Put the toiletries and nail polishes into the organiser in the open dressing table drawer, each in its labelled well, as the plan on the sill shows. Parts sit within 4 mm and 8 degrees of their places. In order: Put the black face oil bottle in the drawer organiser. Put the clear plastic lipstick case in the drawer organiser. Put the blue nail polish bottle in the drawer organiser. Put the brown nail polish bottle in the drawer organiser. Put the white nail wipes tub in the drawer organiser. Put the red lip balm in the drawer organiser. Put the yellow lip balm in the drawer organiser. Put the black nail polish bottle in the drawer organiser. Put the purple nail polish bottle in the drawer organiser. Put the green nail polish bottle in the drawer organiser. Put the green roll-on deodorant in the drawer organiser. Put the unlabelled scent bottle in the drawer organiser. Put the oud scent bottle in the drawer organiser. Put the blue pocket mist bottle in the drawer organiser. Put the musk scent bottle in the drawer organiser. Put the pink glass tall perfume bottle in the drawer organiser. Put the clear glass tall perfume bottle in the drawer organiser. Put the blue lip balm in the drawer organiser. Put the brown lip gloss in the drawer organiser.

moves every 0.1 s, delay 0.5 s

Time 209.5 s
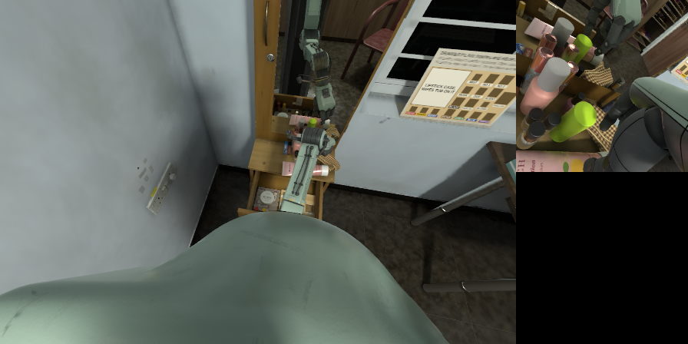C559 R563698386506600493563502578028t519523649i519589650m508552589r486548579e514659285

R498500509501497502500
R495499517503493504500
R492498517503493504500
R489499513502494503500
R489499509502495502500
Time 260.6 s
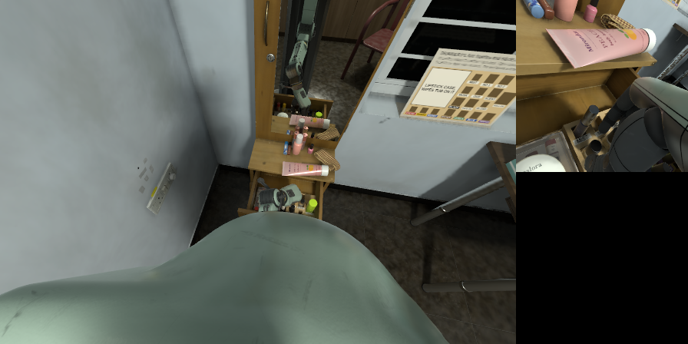C559 R530736352494599514591499542022t519528648i520585650m508553589r487549579e499668243

R509461529505514500500
R510466535505513501500
R511473540504512501500
R511480544504510501500
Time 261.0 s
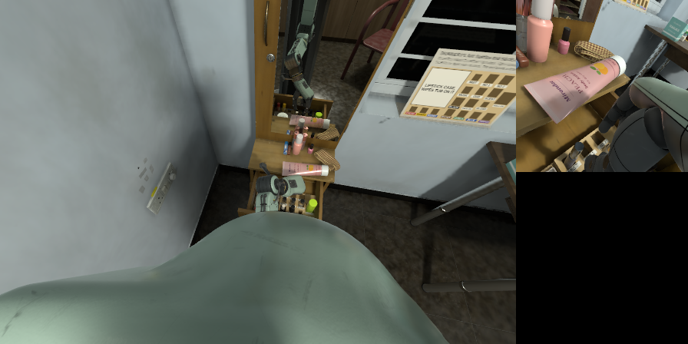C559 R532720357499598521596496527023t519527648i520585650m508553589r487549579e499668247

R510483544504509502500
R509485541504508502500
R507488533504507501500
R505492524503505500500
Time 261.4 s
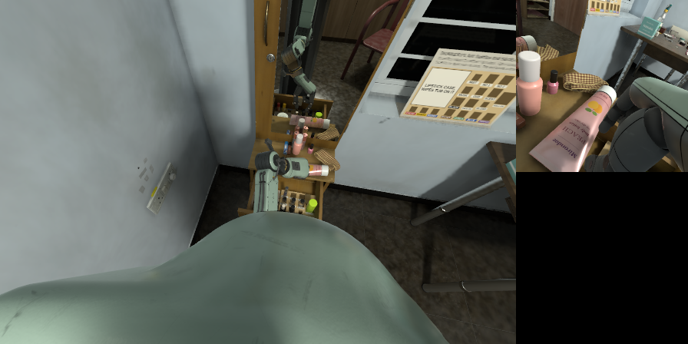C559 R537701372504596529600495504023t519527648i520585650m508553589r487549579e500667263

R503495512
R501498503
hold
hold
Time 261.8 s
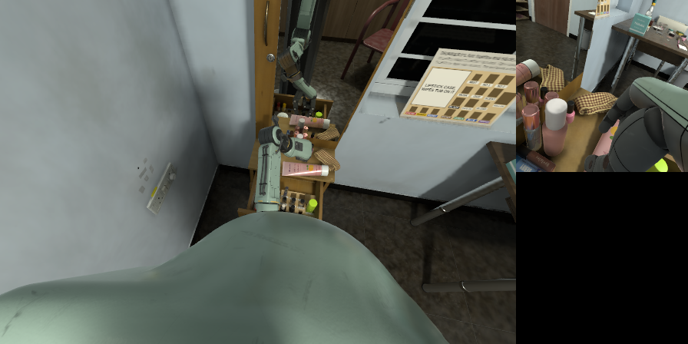C559 R541694390505594534599498490023t519527648i520585650m508553589r487549579e501660284

hold
R501499507501501501500
R502496514501502501500
R503495518501503501500
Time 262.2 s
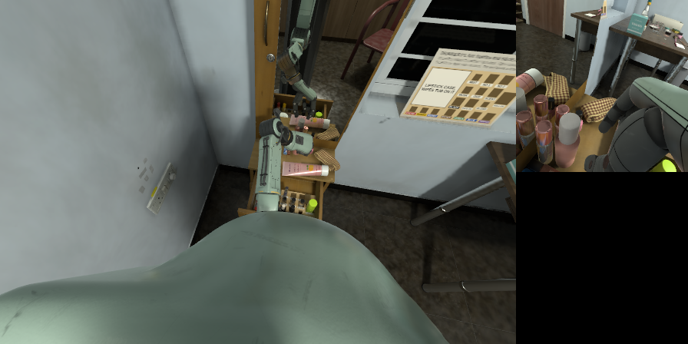C559 R542692395507593535599498487023t519527648i520585650m508553589r487549579e502657291

R503495519502503500500
R503496516502502500500
R502497512501502500500
R502497509
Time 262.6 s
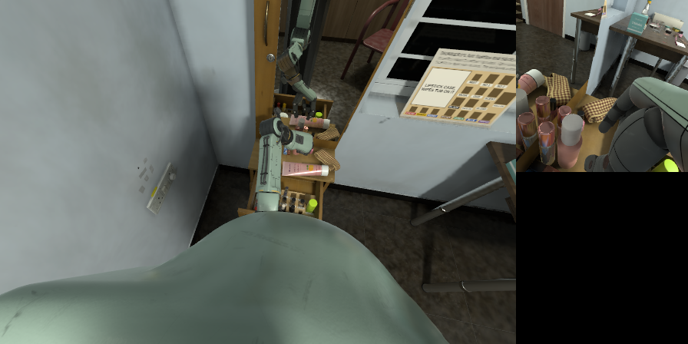C559 R543692397506593536599499486023t519527648i520585650m508553589r487549579e502657292

R501498507
hold
hold
Rt500502500i500498500
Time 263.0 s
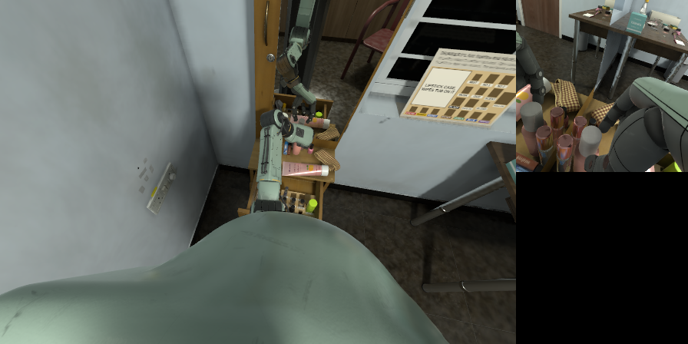C559 R544690404507593537598499482023t519527648i520585650m508553589r487549579e503652299

Rt500505500i501495500
Ri501495500
Rt500504500i501495500
Rt500503500i500495500
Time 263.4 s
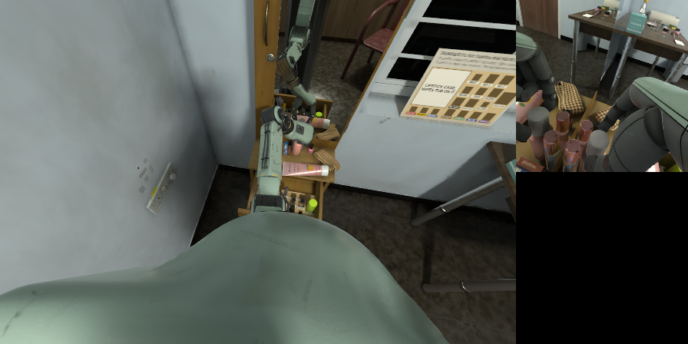C559 R544690407508592537598499481023t519527648i520585650m508553589r487549579e503650302

Rt500503500i500495500
Rt500499500i500499500
Rt500508498i501492497m500500499r500500499
Rt501516496i502484495m500500496r500500496
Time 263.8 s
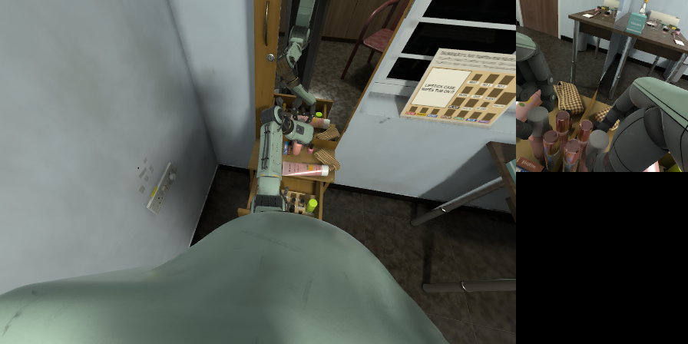C559 R544690407508592538598499481016t520532648i520581650m508553589r487549579e503650302

Rt502523493i503479493
Rm500500496r500500496
Ri503479493m500500496r500500497
Rm500500496r500500497
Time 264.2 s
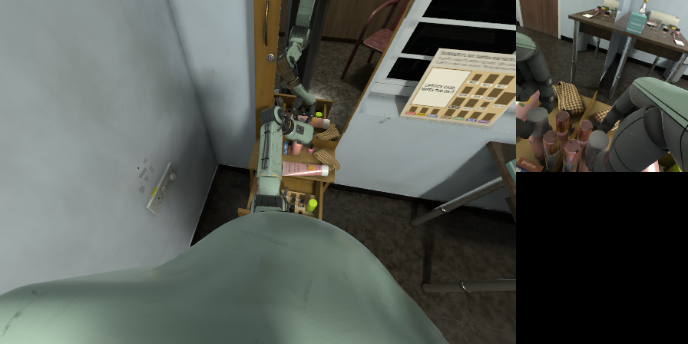C559 R544690407508592538598499481014t520532649i520578650m508553589r487549579e503650302

Rm500500496r500501497
Rm500500496r500501497
R500499500
R502497498m500500497r500501497
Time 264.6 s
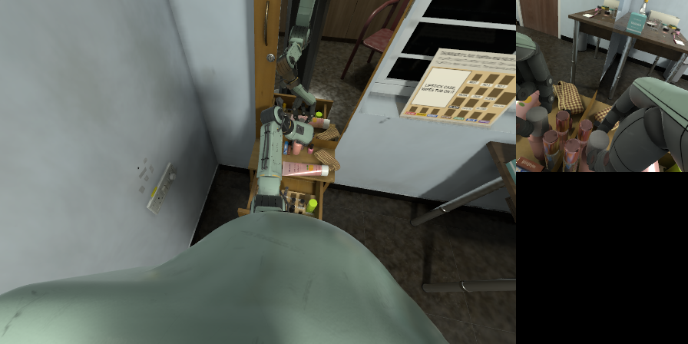C559 R544690407508592538598500481011t519534648i521577650m508553584r487549575e503650302

R504495494
R510496490m500501498r500501498
R515498489
R516499492
